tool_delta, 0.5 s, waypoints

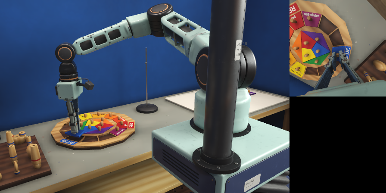R -271 385 860, 1 100 0, -8 0 -100, 11. Base. Camera 448, 0 30 95, 100 2 0

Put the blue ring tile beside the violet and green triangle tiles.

R497502510500499500489
